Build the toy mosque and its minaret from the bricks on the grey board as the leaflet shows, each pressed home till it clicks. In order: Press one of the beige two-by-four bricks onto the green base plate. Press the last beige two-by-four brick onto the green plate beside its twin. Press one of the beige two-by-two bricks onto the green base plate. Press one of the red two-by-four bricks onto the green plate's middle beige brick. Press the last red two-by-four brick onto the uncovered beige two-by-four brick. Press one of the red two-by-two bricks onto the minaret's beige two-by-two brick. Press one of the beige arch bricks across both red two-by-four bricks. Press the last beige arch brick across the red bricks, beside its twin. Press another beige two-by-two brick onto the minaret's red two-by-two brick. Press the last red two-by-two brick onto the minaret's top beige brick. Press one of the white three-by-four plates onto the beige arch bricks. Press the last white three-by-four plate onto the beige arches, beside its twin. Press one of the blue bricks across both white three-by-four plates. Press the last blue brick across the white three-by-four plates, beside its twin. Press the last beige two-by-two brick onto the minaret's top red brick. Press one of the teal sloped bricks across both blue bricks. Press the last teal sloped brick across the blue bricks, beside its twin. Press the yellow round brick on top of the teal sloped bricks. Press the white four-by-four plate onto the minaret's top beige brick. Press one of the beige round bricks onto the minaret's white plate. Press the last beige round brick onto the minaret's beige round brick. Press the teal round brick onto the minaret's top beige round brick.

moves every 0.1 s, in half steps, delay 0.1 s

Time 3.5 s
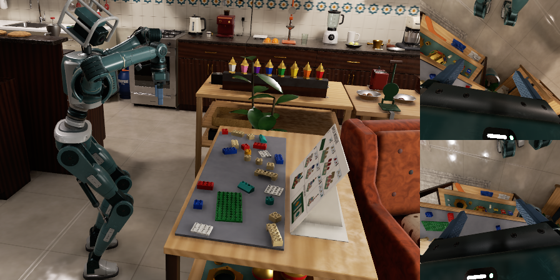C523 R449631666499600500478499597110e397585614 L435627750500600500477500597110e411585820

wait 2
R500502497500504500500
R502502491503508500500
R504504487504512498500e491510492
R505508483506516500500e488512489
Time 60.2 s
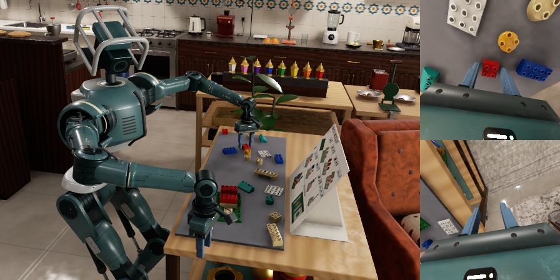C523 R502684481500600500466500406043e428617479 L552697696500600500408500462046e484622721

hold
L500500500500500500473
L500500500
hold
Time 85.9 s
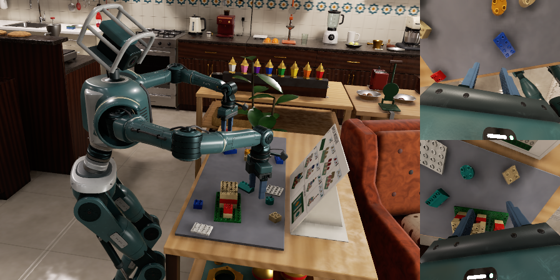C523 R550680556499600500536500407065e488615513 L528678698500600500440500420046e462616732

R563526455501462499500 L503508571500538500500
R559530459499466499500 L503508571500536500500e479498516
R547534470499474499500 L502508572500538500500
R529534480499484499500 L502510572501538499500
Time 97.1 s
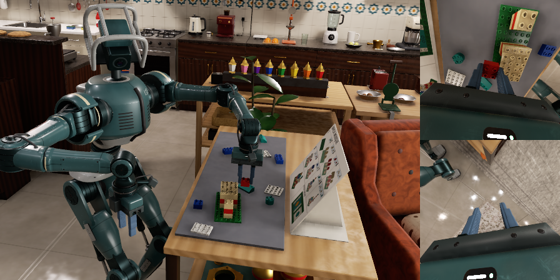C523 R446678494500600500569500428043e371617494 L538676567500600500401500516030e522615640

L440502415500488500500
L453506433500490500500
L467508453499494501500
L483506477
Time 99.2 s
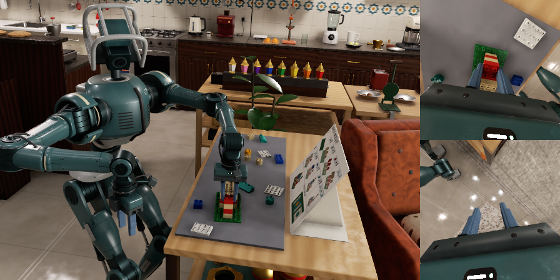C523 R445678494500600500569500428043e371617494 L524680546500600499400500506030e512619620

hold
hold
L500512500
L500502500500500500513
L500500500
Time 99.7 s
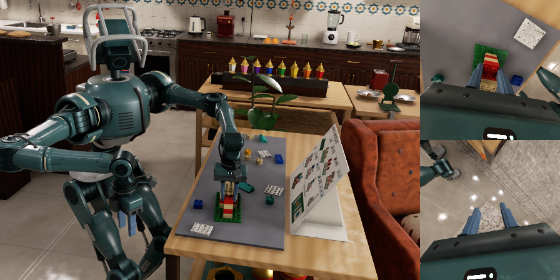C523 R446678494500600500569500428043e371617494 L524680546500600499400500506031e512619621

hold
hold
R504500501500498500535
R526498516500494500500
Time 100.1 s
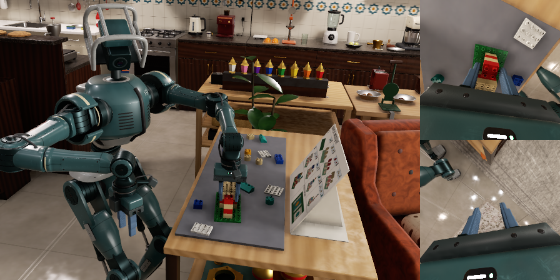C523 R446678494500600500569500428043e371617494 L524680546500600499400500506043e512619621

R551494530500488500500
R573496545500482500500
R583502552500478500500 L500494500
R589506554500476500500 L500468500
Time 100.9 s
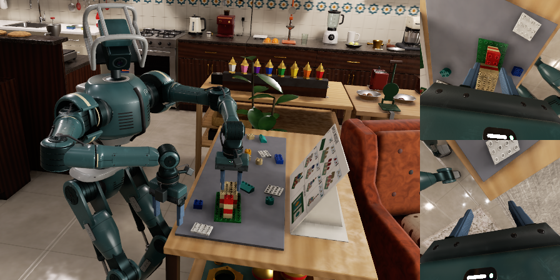C523 R476679513499600501586501450078e402616493 L526671552500600499401500512043e515614625

R587520553500478500500 L538500603501528501500
R581524548500478500500 L538504603501530501500
R571528544499480499500 L538504603500530500500e525496599
R552532532500486497500 L538506603500528500500e517494600
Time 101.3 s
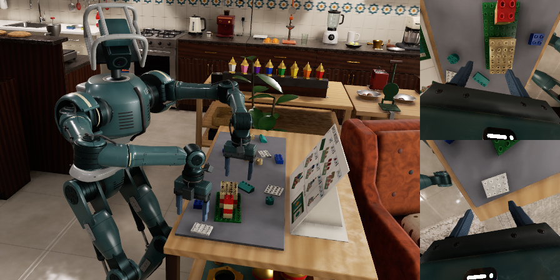C523 R494684524499600500594501465078e422618499 L534672574500600499406500533077e524613647

R533532520501492499500 L538506603501528501500
R514520508 L538506603503528500500
L538506603501530499500
R500500500 L538506603500530500500
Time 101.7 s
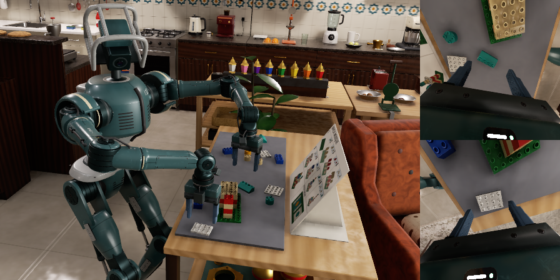C523 R500689527499600500595501470078e430621504 L543673596500600499415500552078e527613668

L538508603501528501500
L538510600501528501500
L538510600501528499500
L540508602501528499500
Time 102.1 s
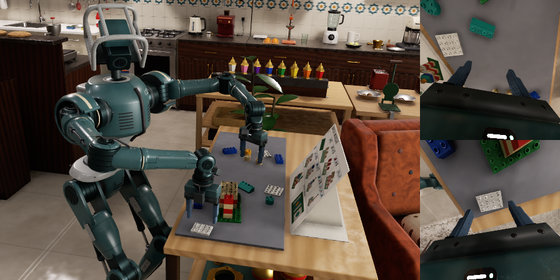C523 R500689527500600500595500470078e430621504 L551675618500600499428500569078e524615687

L538510603501530501500
L538512600501530501500e473500559
L540514602500528500500
L538512600500528500500
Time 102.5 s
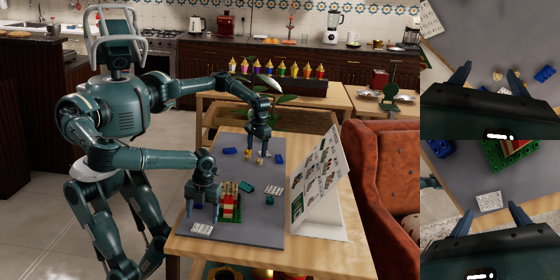C523 R500689527500600500595500470078e430621504 L559677640500600500445500583078e519617702

L538516603501530499500
L540518602501530499500
L538518598500528500500
L537524596500526500500
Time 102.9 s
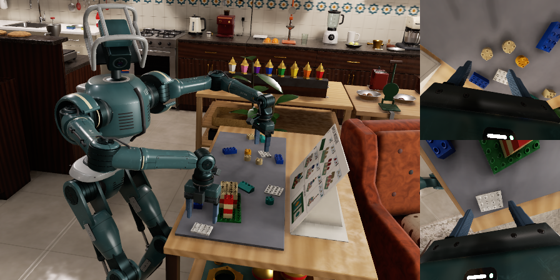C523 R500689527500600500595500470078e430621504 L567680662500600500463500593078e512618712

L533528588500526500500
L525530567503520500500
L516530542503512500500
L506520520
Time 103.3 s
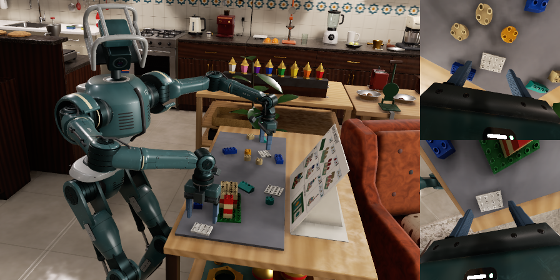C523 R500689527500600500595500470078e430621504 L574686679500600500479500598078e509620716

L500506506500502500500
hold
L501498499
R500504500 L501502499
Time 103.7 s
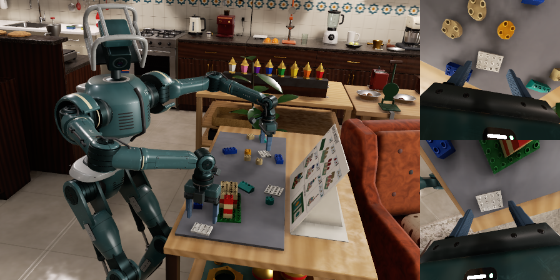C523 R500689527500600500595500470078e430621504 L574688680500600500480500598078e509621716

R500520500 L501520499
R500538500500498500500 L500536497
R501544501 L499542499
R501538501 L500536500
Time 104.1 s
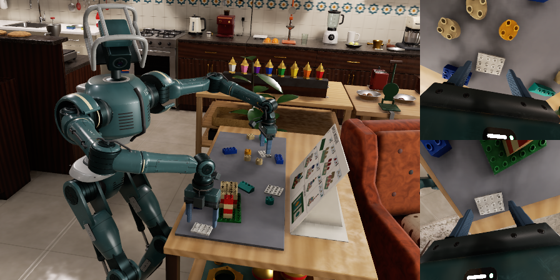C523 R500694527500600500596500470078e430623504 L574693680500600500480500598078e510622716

R500526500 L499526501
R499514499 L500514500
L500506500
R500502500
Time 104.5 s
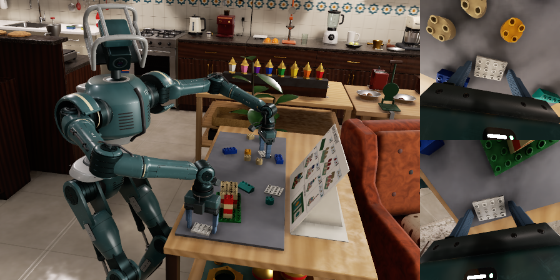C523 R500699528500600500596500470078e431626505 L574698680500600500480500598078e510623715

hold
R500500500500500500474 L500500500500500500474
hold
hold
hold
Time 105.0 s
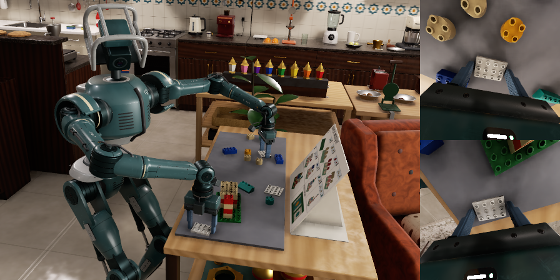C523 R500699528500600500596500470067e431626505 L574698680500600500480500598066e510623715

hold
hold
R500484500 L495484493500498500500
R500454500e500470497 L489458482500494500500
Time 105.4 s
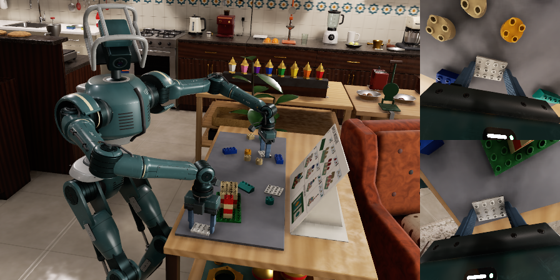C523 R500699528500600500596500470063e431626505 L574698680500600500480499598063e510623715

R505428507 L477444460500484500500e496482507
R511412518500498500500 L462448432500474500500e501482501
R521414536500494500500 L450462413500466500500e507488493
R533426555500490500500 L445474406500464500500e511492485
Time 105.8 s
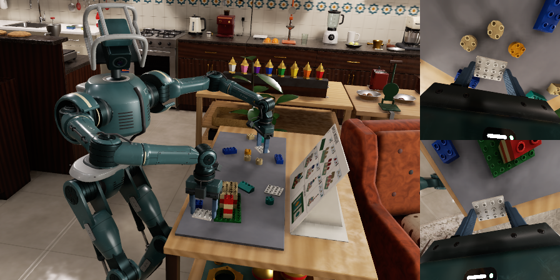C523 R502683530500600500596500471063e431618505 L568687669500600501466499594063e510620716

R545444569500486500500 L445480406500462500500
R550460579500484500500 L444484405499462501500
R553476584500484500500 L445488406499462501500
R554490586500484500500 L448492409499462501500
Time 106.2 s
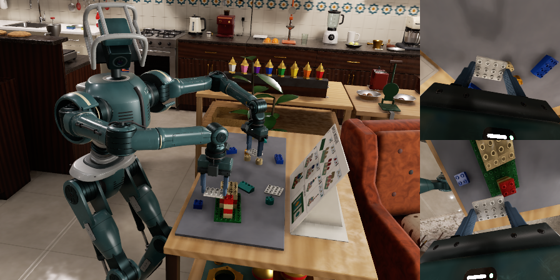C523 R511672545500600500598500481063e441613513 L556683649500600501442500581063e513619711

R553506581500486500500 L454498420500468500500e522492458
R548524574500486500500 L464504439500476500500e520490464
R535536557500490500500 L477504463499484501500
R523540534500494497500
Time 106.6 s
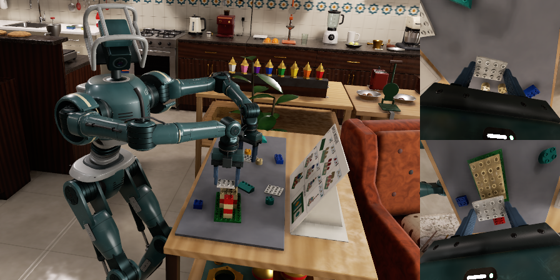C523 R522675562499600500600501492063e453614528 L547683633500600501426499567063e518618703

R510532512
R503516503500498500500
L500500500
R499500501500500500500
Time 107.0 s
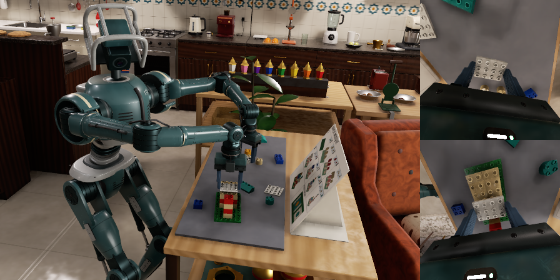C523 R524680565500600500600500494063e456618532 L547683632499600500425499566063e519618702

hold
hold
R501510501
R503520503501500501500
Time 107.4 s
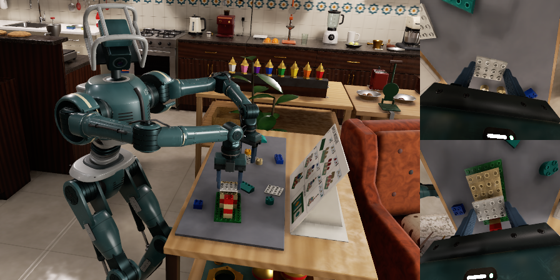C523 R524680565500600500600500494063e456618532 L547683632499600500425499566063e519618702

R499518501
R496506499
R500504497
R504500498500500500500
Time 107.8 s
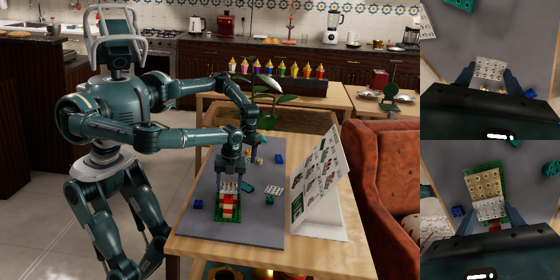C523 R524683565500600501600500494063e457619532 L547683632499600500425499566063e519618702

R503500500
R500506503
R499524501
R499544501
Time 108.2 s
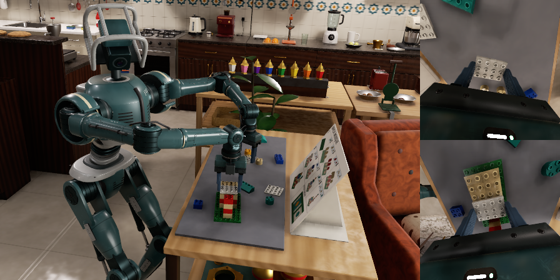C523 R524683565500600501600500494063e457620533 L546683632499600500425500566063e519618702

R499548501
hold
hold
hold
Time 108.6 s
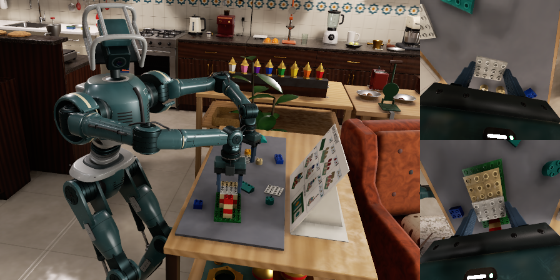C523 R524684565500600500600500494063e457620533 L546683633500600500425500566063e519618702

R500520500
R500504500501500501512
R500500500
hold
hold
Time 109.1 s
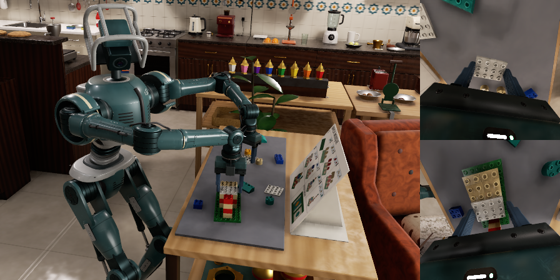C523 R524684565500600501600500494074e457620532 L547683632499600500425499566063e519618702

R499494501
R500466500
R494442497500502500500
R457450490500510500500
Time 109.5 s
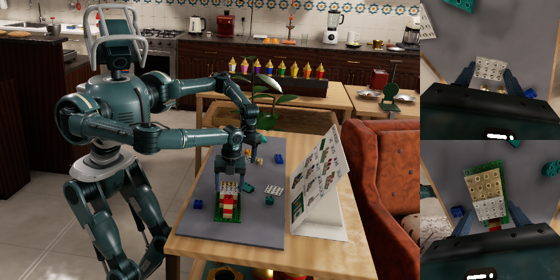C523 R524681565500600501600501494075e456619532 L547683632499600500425499566063e519618702

R418476479500520500500 L498498496500498500500
R397494473500526500500 L490488472501490499500
R393502472499526501500 L479476446501482499500
R391508473499526501500 L470476421500474500500
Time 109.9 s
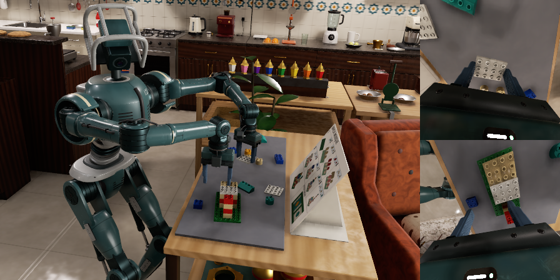C523 R510674562500600501598500482075e447614519 L546682630500600500423500564063e520618700

R393512475501526501500 L464484407500468500500
R396514475501526501500 L461490401500466500500
R396518475499526501500 L462492400500464500500e519488414
R398522474499526501500e423500456 L460494398500464500500
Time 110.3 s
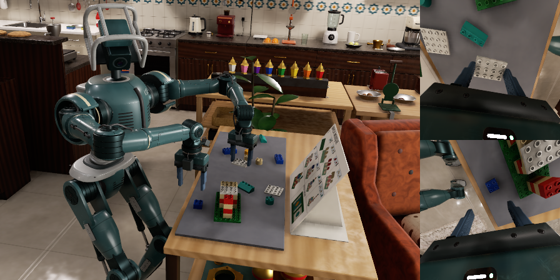C523 R487676556500600501593500464075e431613505 L539678612500600501411500546063e525616685

R410526477501524501500e431504466 L463496401499466499500
R431530483501518501500 L463500404497466500500
R454530491499510501500 L467504412499468501500
R477520495499504501500 L473508429500474500500
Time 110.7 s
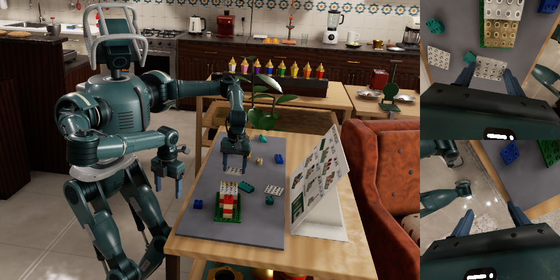C523 R468681551500600501586500449075e416614497 L530677590500600500402500521063e527614665

L481508450499482499500
L490506475
L497502492500498500500
hold
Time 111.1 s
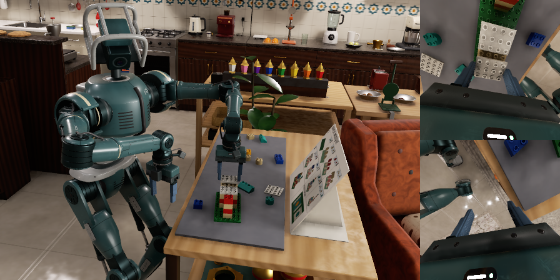C523 R465684551500600500585500447075e415615497 L526678579500600500400500507063e526615654

L500500500500500500500
hold
L500506494
L500512489497500500500
L500516489
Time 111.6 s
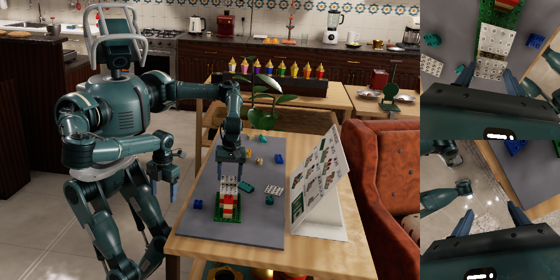C523 R466684551500600500585500447075e415615497 L526679578500600500400500507063e526615653

L500514494
L501510496
L503506494
L500504494
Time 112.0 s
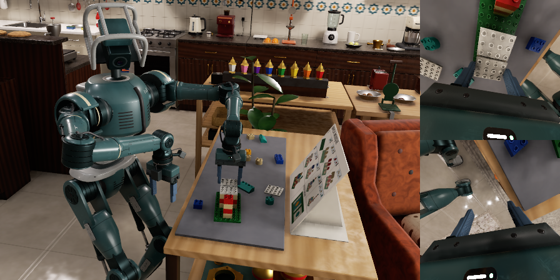C523 R465684551500600500585500447075e415615497 L526681576500600499400500507063e526616652

L497502497
L497502500
L499506501
L499526501
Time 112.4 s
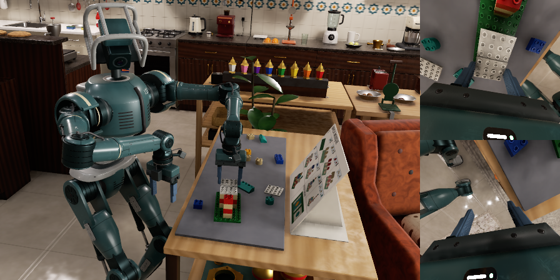C523 R466684551500600500585500447075e415615497 L526681576500600499400500507063e526617651

L500544500
L500548500
hold
L499540501
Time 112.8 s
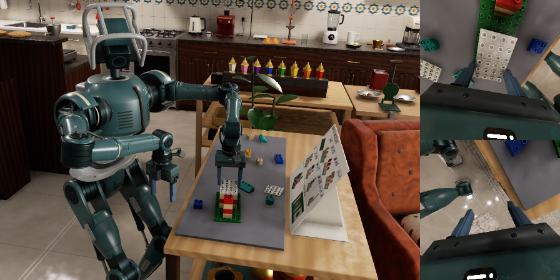C523 R465684551500600500585500447075e415615497 L526682576501600498400501507063e526617651

hold
L499536501
L499520501
L500504500503500503510
L500500500503500503506
hold
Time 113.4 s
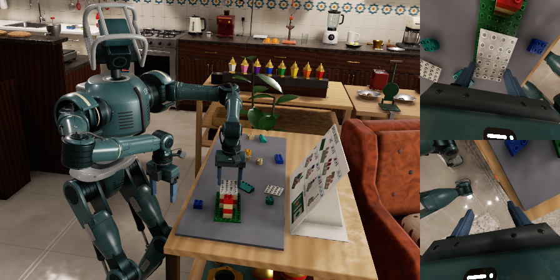C523 R465684551500600500585500447075e415616497 L526682576500600499400500506064e526617651

L499498501
L500496503
L501482501
L500468500500500500469
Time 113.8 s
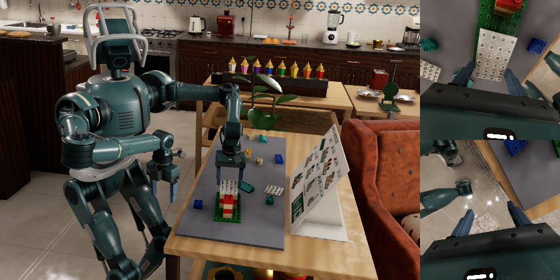C523 R466684551500600500585500447075e415615497 L526682576500600499400500507069e526617651

L500476500
L501494501501500499500
hold
L500504500
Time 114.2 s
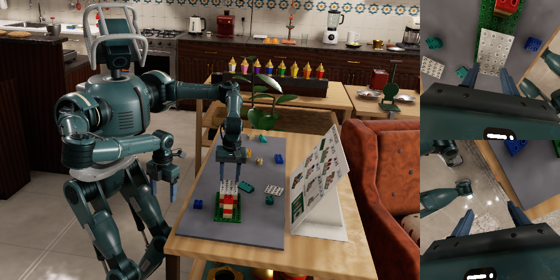C523 R466684551500600500585500447075e415615497 L526678576500600500400500507042e526615652

L500510500
L500520500
L499534501
L497544500
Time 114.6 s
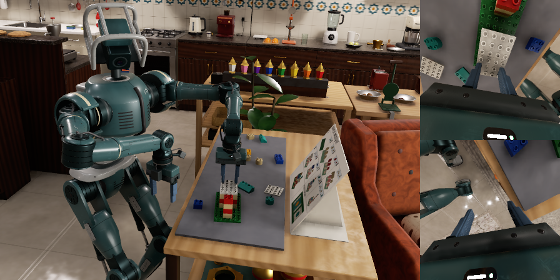C523 R466684551500600500585500447075e415615497 L526680576500600500400500507038e526616651

L499548501
L499550501503500503500
hold
hold
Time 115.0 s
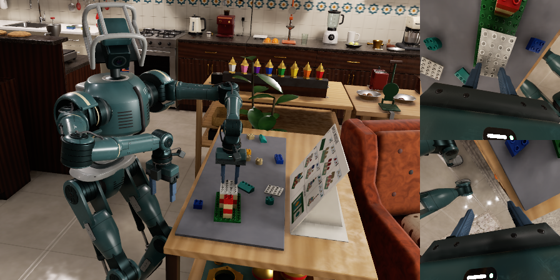C523 R465684551500600500585500447075e415615497 L526680576500600499400500507038e526617651

L499522501
L503498506
L519484526
L538474554500498500509
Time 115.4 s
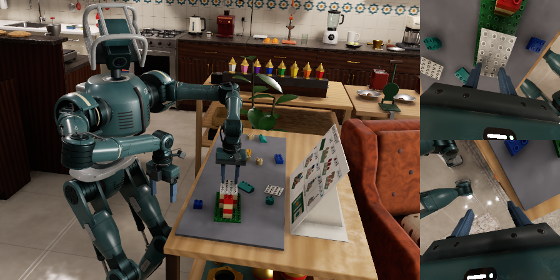C523 R466684551500600500585500447075e415616497 L526680576500600500400500507038e526616651

L551478574
L561488584
L566494591500498500500
L565496592
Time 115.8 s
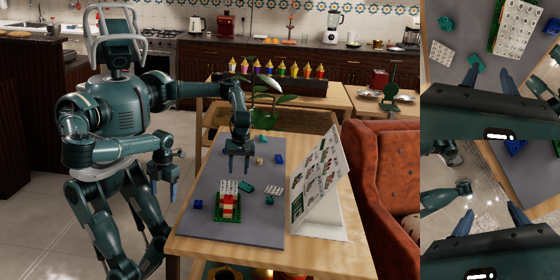C523 R466684551500600500585500447075e415615497 L537676591500600500400500506047e527615666

L566500594e492496574
L566502591500498500500
L567504592
L567506592
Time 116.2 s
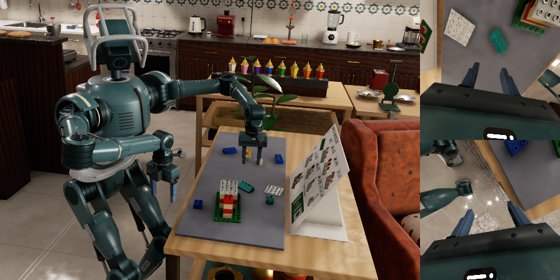C523 R466684551500600500585500447075e415616497 L551675611500600500400500504047e525615682

L565508592503498500500
L566510591
L567512592500498500500
L566514594500498500500
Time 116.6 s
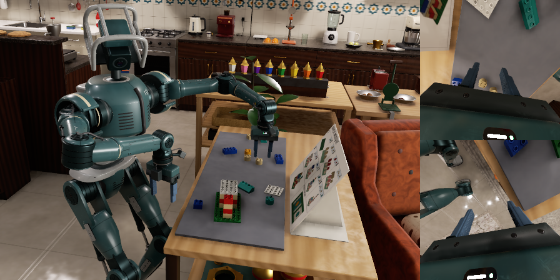C523 R466684551500600500585500447075e414616497 L565677630499600500400499503047e523617692

L565516589
L565520589501498499500e493502513
L562526587
L557528580501498499500
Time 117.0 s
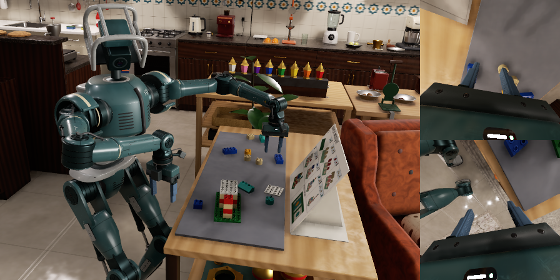C523 R466684551500600500585500447075e414616497 L579680650499600500400499502047e521618697

L542534558500498500500
L527532536
L513522518
hold
